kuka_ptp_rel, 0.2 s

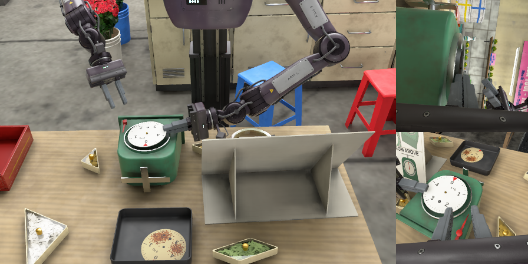R joints 94 114 -122 140 -22 -7 -113, 391 -265 203, 65 41 -64, 53 -85 -1, 28. L joints 37 35 -86 95 6 17 -48, 431 -119 133, 27 -96 -8, 2 -8 100, 0. Torso joints 791. Base. Camera 1430 39 921, -78 -5 -62, -4 100 -3

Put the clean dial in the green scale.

L: GRIP(7.3)
